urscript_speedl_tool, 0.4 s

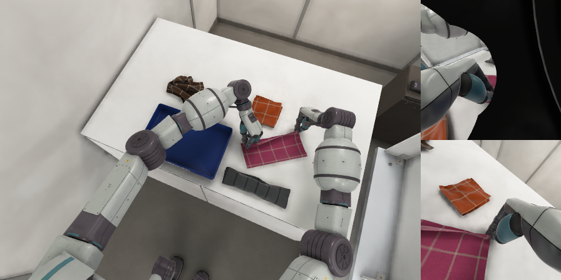R 362 1013 438, -17 96 -20, -3 20 98, 0, tips 11 56 151, 27 57 153, 9 56 78. L 124 1014 367, -10 92 -38, -69 20 69, 0, tips 19 -50 154, 25 -67 156, 9 -56 78. Base. Camera 1847, -4 93 36, 100 4 0

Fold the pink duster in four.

speedl(in_tool([0.000, 0.000, 0.000, 0.00, 0.00, 0.00]), a=5) # right
rq_move(222) # right
set_thumb([-0.007, -0.082, 0.007]) # right
set_index([-0.012, 0.085, 0.010]) # right
set_middle([0.000, -0.004, 0.033]) # right
speedl(in_tool([0.000, 0.000, 0.000, 0.00, 0.00, 0.00]), a=5) # left
rq_move(227) # left
set_thumb([0.000, 0.080, 0.009]) # left
set_index([-0.009, -0.078, 0.009]) # left
set_middle([0.000, 0.002, 0.027]) # left
set_base([0.000, 0.000, 0.000])
